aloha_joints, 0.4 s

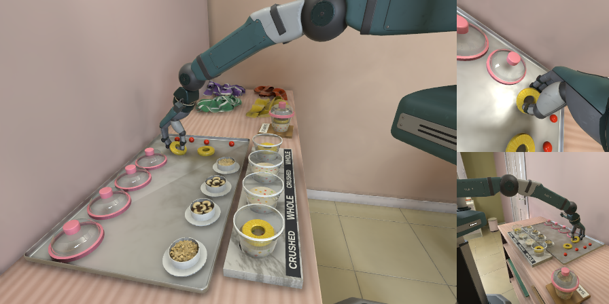R joints -47 80 39 35 0, 556 550 27, -13 -14 -98, 67 72 -19, 21, tips 16 30 123, 24 66 125, 6 67 124. Torso joints 740. Base. Camera -175 596 375, 85 -26 -46, -30 -95 -2
[-0.816, 1.402, 0.677, 0.611, -0.001, 0.22, 0.016, 0.030, 0.123, 0.024, 0.066, 0.125, 0.006, 0.067, 0.124, 0.740, 0.000, 0.000, 0.000]

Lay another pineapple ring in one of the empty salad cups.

[-0.816, 1.422, 0.624, 0.650, 0.002, 0.17, 0.016, 0.033, 0.123, 0.024, 0.065, 0.125, 0.007, 0.065, 0.124, 0.740, 0.000, 0.000, 0.000]
